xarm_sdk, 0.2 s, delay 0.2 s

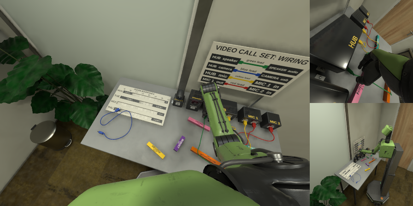R 422 -377 45, -3 24 -97, -59 -79 -18, 24, tips 15 27 125, 24 66 125, 6 66 125, -10 41 66. Base. Head -9 57. Camera 119 -11 761, 53 -8 -84, -15 -99 0
arm.set_servo_cartesian([422.0, -377.4, 44.5, -169.7, 9.8, -35.1])
arm.set_gripper_position(212)
arm.move_thumb(14.5, 27.3, 124.5)
arm.move_index(23.7, 66.1, 125.1)
arm.move_middle(6.2, 66.4, 125.2)
arm.move_ring(-9.9, 40.6, 65.7)
base.move(0.0, 0.0, 0.0)
head.move(-8.6, 57.3)

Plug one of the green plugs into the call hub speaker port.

arm.set_servo_cartesian([427.3, -381.7, 39.3, -169.7, 7.5, -38.1])
arm.set_gripper_position(202)
arm.move_thumb(14.5, 28.3, 124.5)
arm.move_index(23.6, 65.9, 124.8)
arm.move_middle(6.2, 65.4, 125.2)
arm.move_ring(-9.9, 40.7, 65.4)
head.move(-8.5, 57.3)
